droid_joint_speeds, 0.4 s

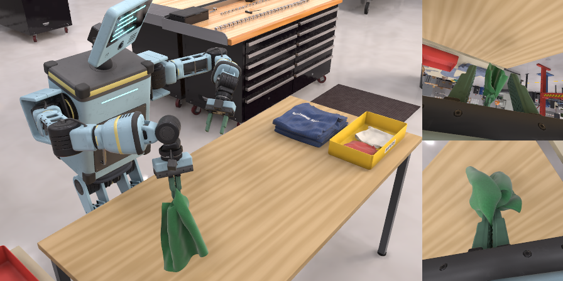R joints 114 22 -95 65 -89 92 70, 605 -181 331, 17 -9 -98, -46 -89 1, 4. L joints 100 82 -87 128 -66 49 149, 385 235 298, 27 -69 -67, 93 37 0, 51. Torso joints 504. Base. Camera 1406 -871 1138, -59 63 -51, 74 68 -2

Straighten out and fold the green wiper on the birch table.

[0.19, -0.11, 0.15, 0.00, 0.23, 0.29, -0.03, 0.95, 0.00, 0.00, 0.00, 0.00, 0.00, 0.00, 0.00, 0.54, 0.000, 0.000, 0.000, 0.000]
